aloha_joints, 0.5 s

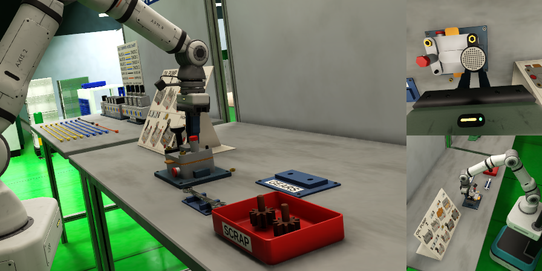R joints -27 31 96 2 61 10, 527 244 87, -13 -3 -99, -26 97 1, 18. Torso joints 442. Camera 355 -971 301, 16 97 -17, 97 -18 -13
[-0.465, 0.536, 1.670, 0.039, 1.067, 0.183, 0.16, 0.442]

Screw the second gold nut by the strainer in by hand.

[-0.477, 0.548, 1.646, 0.037, 1.087, 0.199, 0.15, 0.442]
